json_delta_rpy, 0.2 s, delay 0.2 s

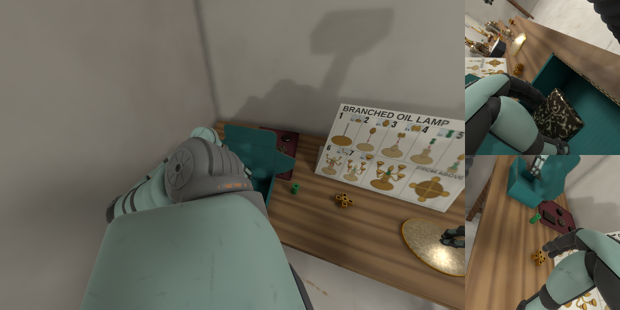R 481 35 221, 1 2 -100, -38 92 1, 81, tips 13 -10 103, 18 89 104, 3 90 105. L 104 418 109, 10 8 -99, -82 58 -3, 53, tips 12 -7 105, 18 -72 105, 3 -73 105. Base. Head 78 46. Camera 55 80 603, 8 68 -73, 97 -21 -9

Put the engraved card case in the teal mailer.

{"left": {"position": {"x": 10.7, "y": -5.7, "z": -0.6}, "rotation": {"roll": -0.5, "pitch": 0.8, "yaw": -2.7}, "grip": 0.47}}
